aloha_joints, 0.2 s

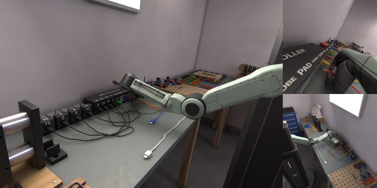R joints 82 47 56 -55 -91 89, -2 -739 21, -28 -23 -93, -95 -7 31, 0, tips 22 42 129, 24 69 131, 8 54 75, -13 52 67. Torso joints 468. Base. Camera 831 -130 425, -78 -53 -33, -58 81 9
[1.425, 0.825, 0.969, -0.965, -1.587, 1.553, 0.00, 0.022, 0.042, 0.129, 0.024, 0.069, 0.131, 0.008, 0.054, 0.075, -0.013, 0.052, 0.067, 0.468, 0.000, 0.000, 0.000]

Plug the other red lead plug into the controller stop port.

[1.427, 0.829, 0.955, -0.965, -1.580, 1.560, 0.00, 0.024, 0.052, 0.125, 0.026, 0.058, 0.125, 0.008, 0.053, 0.076, -0.013, 0.051, 0.068, 0.468, 0.000, 0.000, 0.000]
